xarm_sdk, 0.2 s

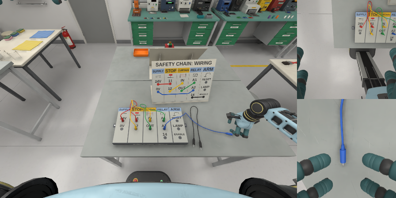R 377 -481 921, 0 0 -100, 98 -22 0, 34, tips 19 -25 110, 19 25 110, -19 25 110, -19 -26 110. L 468 270 1469, 0 0 -100, 0 -100 0, 112, tips 19 66 131, 19 -66 131, -19 -66 131, -19 66 131. Base. Head 0 53. Camera 127 -1 1525, 60 0 -80, 0 -100 0
right.set_servo_cartesian([377.0, -480.7, 920.6, -179.8, 0.1, 77.4])
right.set_gripper_position(262)
right.move_thumb(18.6, -25.1, 109.8)
right.move_index(18.6, 25.5, 110.0)
right.move_middle(-18.6, 25.4, 110.0)
right.move_ring(-18.6, -25.6, 110.3)
left.set_servo_cartesian([468.3, 270.1, 1468.6, -180.0, 0.1, 0.0])
left.set_gripper_position(850)
left.move_thumb(18.6, 66.1, 131.0)
left.move_index(18.6, -66.1, 131.0)
left.move_middle(-18.6, -66.1, 131.0)
left.move_ring(-18.6, 66.1, 131.0)
base.move(0.0, 0.0, 0.0)
head.move(0.1, 52.7)

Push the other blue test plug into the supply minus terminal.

right.set_servo_cartesian([374.9, -475.5, 891.9, -180.0, 0.0, 77.2])
right.set_gripper_position(211)
right.move_thumb(18.6, -20.7, 109.4)
right.move_index(18.6, 21.5, 109.5)
right.move_middle(-18.6, 20.9, 109.5)
right.move_ring(-18.6, -22.3, 109.4)
left.set_servo_cartesian([468.6, 269.9, 1468.4, -180.0, 0.1, 0.0])
base.move(-0.1, 0.0, 0.0)
